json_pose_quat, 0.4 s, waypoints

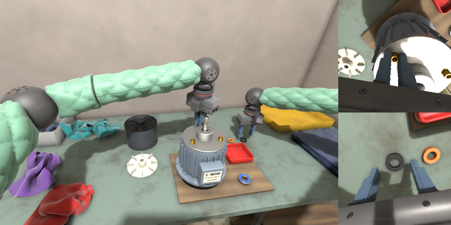R 640 -645 44, 0 0 -100, 22 98 0, 52. L 600 -339 205, 0 0 -100, -91 -41 0, 12. Camera 147 -41 567, 81 -31 -50, -36 -93 0
{"right": {"position": [0.640, -0.645, 0.044], "rotation": [0.002, 0.110, 0.994, 0.000], "gripper": 0.052}, "left": {"position": [0.600, -0.339, 0.205], "rotation": [0.002, -0.841, 0.541, 0.002], "gripper": 0.012}}

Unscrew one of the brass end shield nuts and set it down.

{"left": {"position": [0.600, -0.338, 0.205], "rotation": [0.002, -0.993, 0.120, 0.002], "gripper": 0.000}}
